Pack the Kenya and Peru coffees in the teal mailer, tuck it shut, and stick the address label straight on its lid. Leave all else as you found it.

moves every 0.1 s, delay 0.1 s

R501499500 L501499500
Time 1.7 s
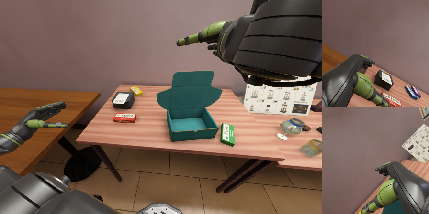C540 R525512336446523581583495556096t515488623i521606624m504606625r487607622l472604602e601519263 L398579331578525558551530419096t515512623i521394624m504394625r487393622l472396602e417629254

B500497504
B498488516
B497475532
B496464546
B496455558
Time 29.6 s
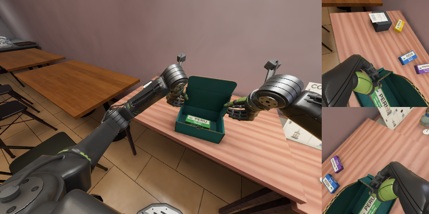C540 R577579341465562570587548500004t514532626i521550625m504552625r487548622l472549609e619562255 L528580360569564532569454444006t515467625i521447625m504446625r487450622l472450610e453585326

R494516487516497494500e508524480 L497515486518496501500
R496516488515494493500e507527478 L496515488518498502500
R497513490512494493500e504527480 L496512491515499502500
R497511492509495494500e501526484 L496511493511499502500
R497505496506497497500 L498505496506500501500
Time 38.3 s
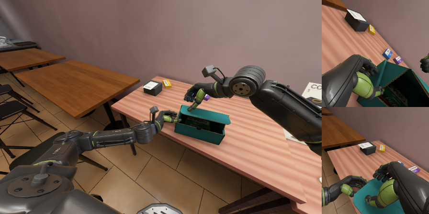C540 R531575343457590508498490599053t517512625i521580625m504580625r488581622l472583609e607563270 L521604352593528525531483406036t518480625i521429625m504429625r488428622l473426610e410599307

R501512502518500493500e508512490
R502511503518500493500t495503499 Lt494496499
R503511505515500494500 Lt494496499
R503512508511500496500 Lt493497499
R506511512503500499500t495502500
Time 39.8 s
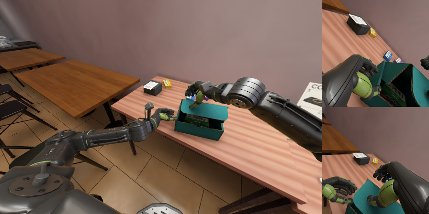C540 R533573348465589530495466594050t512515624i521580625m504580625r488581622l472583609e610564267 L516600352592528526531483406032t510476624i522428626m504429625r488428622l473426610e406596305

Rt502498500 L510499526t503501500
L509499517
Rt502499500 L504498505
Rt501499500
hold
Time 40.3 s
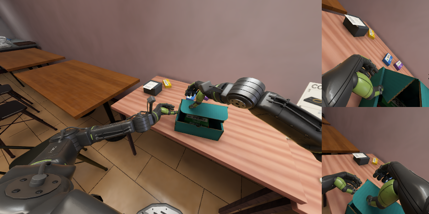C540 R532573348465589530495466594051t514514624i521580625m504580625r488581622l472583609e609564267 L518600361592528525531483406034t515478624i521428625m504429625r488428622l473426610e409596307

Rt501499501
L501500500
L504502506500497500500
L507505512500494500500e516507506
L506510510500495500500e513507503
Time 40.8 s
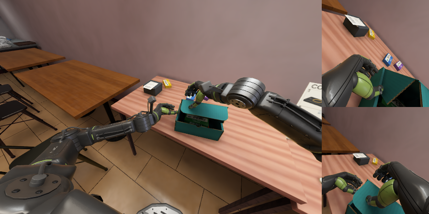C540 R532573348465589530495466594052t515513625i521580625m504580625r488581622l472583609e609564267 L518600362592528527532483407034t515478624i521428625m504429625r488428622l473426610e410597308

L504513504
Rt500499499 L501510500
L500506499t494499500
Lt491499500
Lt489498500
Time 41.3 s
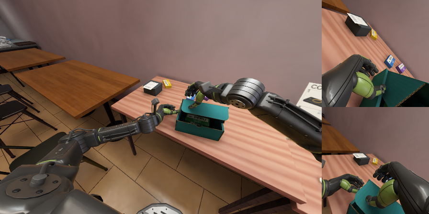C540 R532573348465589530495466594052t515513624i521580625m504580625r488581622l472583609e610565267 L520604366591527531536483408035t522479625i521428625m504429625r488428622l473426610e414599308

R501501501 L500504499t488498499
R502509507503498500500 Lt487497499
R502518513505496499500 Lt486497499
R504521514504497499500t499502501 Lt485497499
R504519511t498504501 Lt484497498
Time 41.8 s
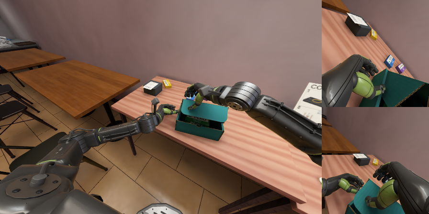C540 R533577351465588532492463592055t517510624i521580625m504580625r488581622l472583609e609568267 L520604366591527531536483408035t521478625i521428625m504429625r488428622l473426610e414599309

R503517509e499508499 Lt483497498
R502516506t497505500e500505499 Lt482497498
R501516502t497505500 Lt482497498
R500516498t496505499 Lt482497498
R499514495t496505499 Lt481497497
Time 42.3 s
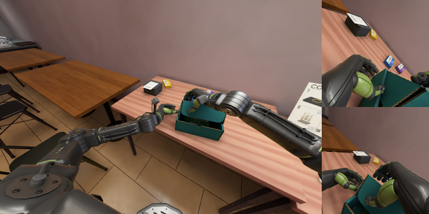C540 R534586354465588533491462592053t517512625i521580625m504580625r488581622l472583609e609573266 L520603366591527531536483408034t519478625i521428625m504429625r488428622l473426610e414599309

R499515494t498503500i500497500m500499500r500494500l500494500 Lt481497497
R498512492t500505500i500495500m500497500 Lt480497497
R498509491t500504500l500495500 Lt480497497
R497507490495500501500t500506500r500499500 Lt479497497
R497506490490500503500
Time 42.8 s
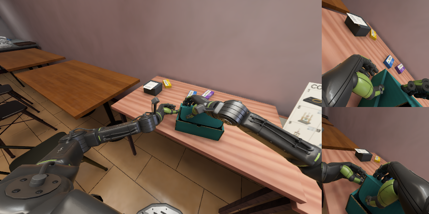C540 R533591351465587534491461592053t516512625i521580625m504581626r487577622l472577609e610576264 L520603366591526531536483408034t518478624i521428625m504429625r488428622l473426610e414599309

R497505493487499504500t499504500l500499500 L498503499t479497497
R498504495485499504500t499497500i500503500m500500499r500503500l500506500 L497496499t478496497
R499504497485500504500m500501500 L491486503501501503500
R500504498486500505500r500503499 L483480508503502504500
R500505499487500505500 L477485514507502508500t490496497e480476501
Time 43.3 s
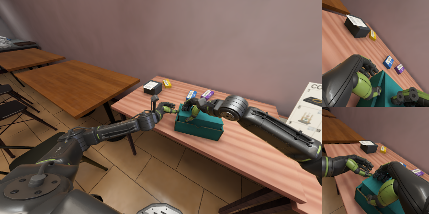C540 R531594346458590513492482598050t515514625i521579625m504580625r488582622l472581609e609573266 L519599366591528531536483408034t505478624i521428625m504429625r488428622l473426610e413597310

R500505499487500504500 L475492519512503512500t507500501
R500505499489500503500r499498500 L476499520513503514500t517503503
R500505499491500503500 L476502522514502514500
R501504499494500502500 L477503523514502514500t511502501
R501501499496500501500r500498501 L476503524514502514500
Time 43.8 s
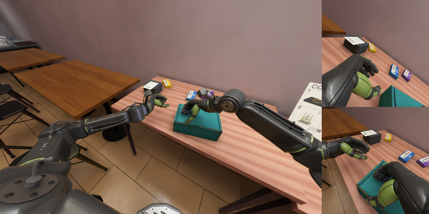C540 R531597345452587494493503600052t515513625i521580625m504580626r487583621l472583609e606573268 L506597377585540533533509406033t510477624i521428625m504429625r488428622l473426610e404587308

R501493499r500498501 L474502527514502514500
R502485499r500497501 L472503530514502513500e492490498
R508476500500501499500r500499500 L471502532514502513500
R519473500500501497500e506481498 L470502534513502514500
R533480500500501495500r500501500e511483492 L469501535513501514500
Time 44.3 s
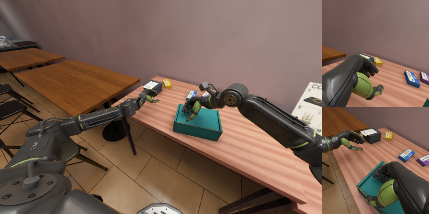C540 R533592345452587490493507600052t515513625i521580625m504580626r488580622l472583609e606569269 L491599393575551542522540411034t515478624i521428625m504429625r488428622l473426610e399582306

R546489501500502493500e513487489 L469502535514501514500
R551495501499502493500e514492486 L473502532514502513500
R551495501499502493500e512490488 L476501529514502513500
R550495500499502492500 L481500524514501514500
R550495500500502491500 L485501519514501514500
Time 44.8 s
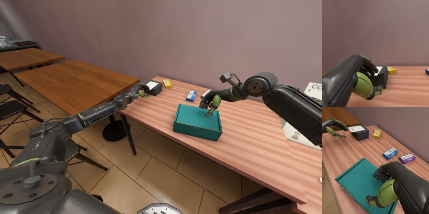C540 R556586346462592491497509600052t515513625i521580625m504580626r487581622l472583609e613562263 L475601412563557553506565424034t515478624i521428625m504429625r488428622l473426610e401585307

R550495501500502492500 L490499514514501513500
R549495501499502492500 L493499510514501513500
R542496501499502493500 L496498507514501514500
R532497500500501495500 L497499505513501514500
R518498499500501497500 L498499504511500511500
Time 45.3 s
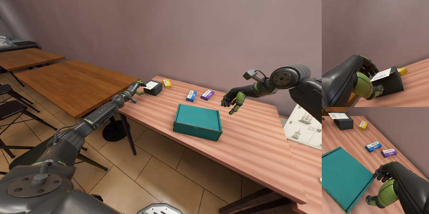C540 R582584347475596490502511599052t515513625i521580625m504580626r487581622l472583609e617559258 L469601420549556566484581443034t515478624i521428625m504429625r488428622l473426610e409596307

L499498503509500508500
L499499501505500505500
hold
hold
hold
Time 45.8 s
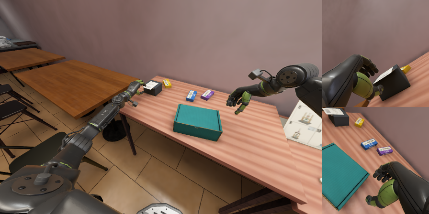C540 R587584347478597490504511599052t515513625i521580625m504580626r487581622l472583609e617558258 L468602422542553573473585454034t515478624i521428625m504429625r488428622l473426610e414602306

hold
hold
L501497499
hold
hold
L501498498
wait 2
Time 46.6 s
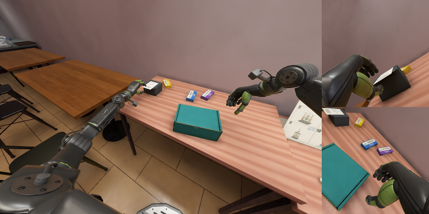C540 R586584347478597490504511599052t515513625i521580625m504580626r487581622l472583609e617558258 L468601422542553573473585454034t515478624i521428625m504429625r488428622l473426610e414601306

L505501509t500496500i500504500m500505500r500505500l500503500
L511504519
L514503520t500496500i500504500m500505500r500505500l500504499
L511501515t500497500i500504500m500505500r500505500l500505499
L506499508t500497500i500504500m500505500r500505500l500505500
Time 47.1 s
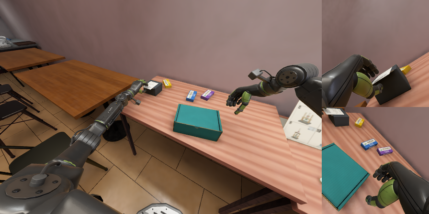C540 R586584347478597490504511599052t515513625i521580625m504580626r487581622l472583609e617558258 L472602429543553573473585454025t515474624i521433625m504434625r488434622l473430609e425601312

L502498502t500497500i500504500m500505500r500505500l500505500
Lt500496500i500504500m500506500r500505500l500504500
L500499499t500496500i500504500m500505500r500505500l500505500
Lt500496500i500504500m500506499r500505500l500505500
Lt500496500i500504500m500506499r500506500l500505500
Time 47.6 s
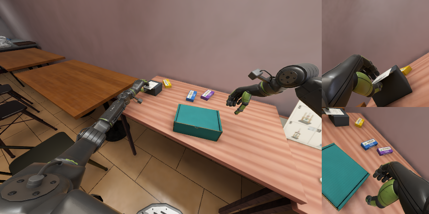C540 R586584347478597490504511599052t515513625i521580625m504580626r487581622l472583609e617558258 L473603431542553573473585454014t515469624i521439625m504442626r488441622l473437609e426601313

L500498499t500496500i500504500m500505500r500506500l500505500
Lt499496500i500505500m500504500l500505500
Lt499496500i500505500l500505500
L500498499t500501500i500505500m499500500
L500494500t500499500i500501500m500501500r500504500l500505500
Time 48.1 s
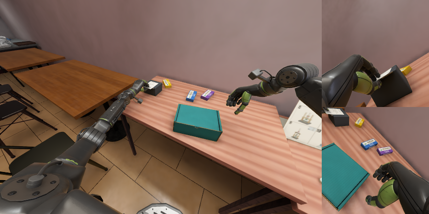C540 R586584347478597490504511599052t515513625i521580625m504580626r487581622l472583609e617558258 L473602431542553573473585454002t515464624i521445625m504448626r488448622l472445609e426601313

L501488500t501493498i500502499m500502499
L502481501t501487496i500505498m500504498r500500499l501500500
L502476502t501485495i500506497m500505498r500503498l500502500
L503471503501500499500t501488496i500506497r500502499e499486508
L505465504502500499500r500501500
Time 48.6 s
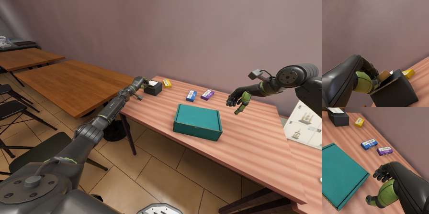C540 R586584347478597490504511599052t515513625i521580625m504580626r487581622l472583609e617558258 L474594432542553573473585454000t515460623i521448625m504450625r487452621l472449609e423595316

L507461504503500499500i499507498
L509461501503500499500r500501500
L515469490502499499500r500501500
L520480480502499499500i500507497m501505498
L522488473502499499500
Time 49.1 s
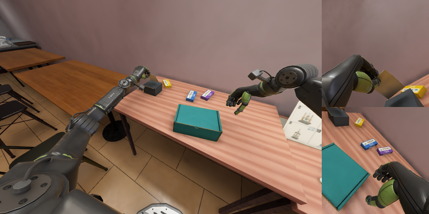C540 R586584347478597490504511599052t515513625i521580625m504580626r487581622l472583609e617558257 L478578433543549576475587457000t515460624i520448625m504450625r487453621l472451609e419585319

L528494465501498499500e480473498
L531499459499497500500e486480498
L534502455499496501500e493489499
L534501454500497501500e499495501
L534500455500497500500e505500503
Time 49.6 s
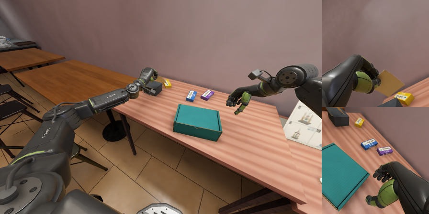C540 R586584347478597490504511599052t515513625i521580625m504580626r487581622l472583609e617558258 L493575414539548578478588457000t516460624i521449625m504450626r488453621l472451609e409573318

L534499455500497500500e510503505
L535500455500497500500e515505507
L535499455500497500500
L534498455500497500500
L533499455500496500500
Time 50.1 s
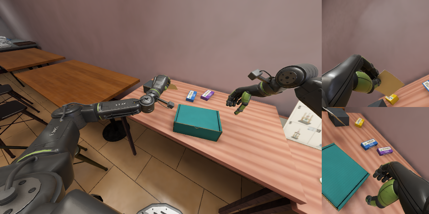C540 R586584347477597490504511599052t515513625i521580625m504580626r487581622l472583609e617558258 L512576390535548581481588456000t516460624i521449625m504450626r488453621l472451609e415575320

L533500455500496500500e535510511
L534499455500497500500e540510510
L534498455500497500500e545511508
L534499455500496500500e550511506
L533499455500496500500e553512502
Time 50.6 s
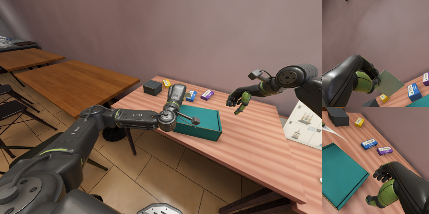C540 R586584347477597490504511599052t515513625i521580625m504580626r487581622l472583609e617558258 L529576366530548582484588455000t516460624i521449625m504450626r488453621l472451609e435582325

L532499457500497500500e553510498
L527500463500497500500e546507496
L520499472
L511499484500499500500m500506497
hold
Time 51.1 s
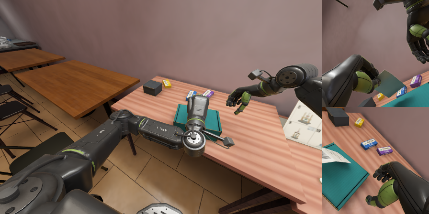C540 R586584347477597491504511599052t515513625i521580625m504580626r487581622l472583609e617558258 L546576344525548584486588454000t516460624i521449625m504450626r488453621l472451609e461586324

hold
hold
hold
hold
L498500500
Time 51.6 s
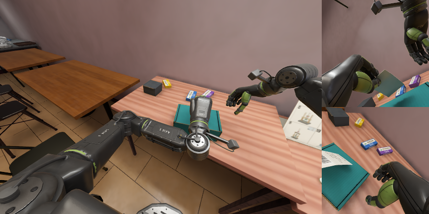C540 R586584347477597490504511599052t515513625i521580625m504580626r487581622l472583609e617558258 L546576344524548584486588454000t516460624i521448625m504451625r488453621l472451609e462587324

hold
L498500500
hold
hold
hold
R491500503501499500500t500512500i500488500m500488500r500488500l500489500 L500504503501500504500
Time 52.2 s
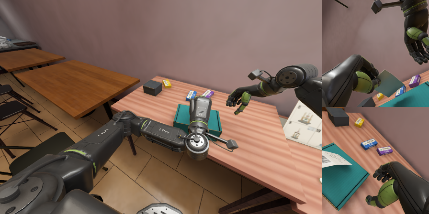C540 R586584347477597490504511599052t515513625i521580625m504580626r487581622l472583609e617558258 L546577344525548584486588454000t516460624i521448625m504451625r488453621l472451609e461587324

R483502508 L502510507502501508500
R475504512501499499500t500512500i500488500m500488500r500488500l500489500 L502516509502502509500
R470505514501499499500t500504499i500497500m500498500 L501519507502502509500
R467506514502499499500t501513497i499493499m500496499l500497500 L499518500e498503499
R468507512503499499500t500503499i500497499m500498499e487501514 L498516493501500501500e500505498
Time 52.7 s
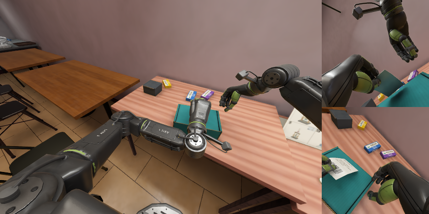C540 R577586352478597492502509600026t515526625i521567626m504567626r487567622l472570609e613559263 L547583348520548585474586457000t516460624i521448625m504451625r488453621l472451609e459587324

R467507510504499499500t500508498i500495499m500496499e488501513 L497514489
R467507508504500499500t499496501i500502500m500500501 L497514490
R466509505505500499500i500503501m500501501 L497516492
R467510503505500499500 L498517494
R472508502504500499500 L498514497
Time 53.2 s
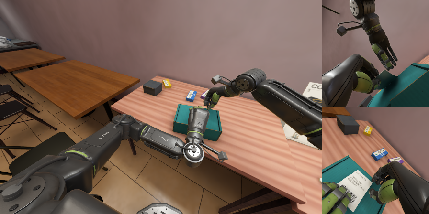C540 R560591358480598498501502600020t515530624i521565625m504565626r487566622l472569609e607561270 L546592344519548586473587458000t516460624i521448625m504451625r488453621l472451609e459591323

R478507501504500499500 L499511498
R488513500503500499500 L499505499
R495518499502500499500 L500501499
R499516498
R499508499501500500500 Lt500489496i499507497m501506496
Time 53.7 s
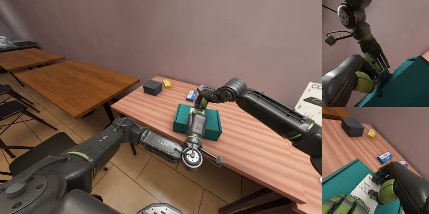C540 R550598359482598504501496600022t515528624i521566626m504566626r487566622l472569609e604565272 L546597343519548586473587458000t516460624i521448625m504451625r488453621l472451609e459594321

R496495500
R491487501e495491505
R486492503e492492508
R486506504
R490512502
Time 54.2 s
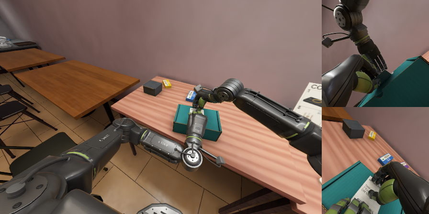C540 R547597360482598505501495600023t515528624i521566626m504566626r487566622l472569609e602564273 L546597343519548586473587458000t515460624i521449625m504451625r488453621l472451609e459594321

R498506500
R508494496
R518486493
R526492491
R528507491
